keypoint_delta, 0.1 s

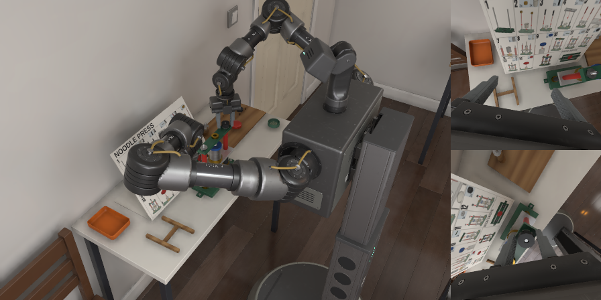R -6 1091 1407, 0 100 0, 98 0 22, 41. L -178 1070 1123, -28 87 40, 82 0 58, 110. Base. Camera 1322, 0 66 75, 100 1 0

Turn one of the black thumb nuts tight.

R500500500522500513479500488 L500500500500500500500500500 B500500500
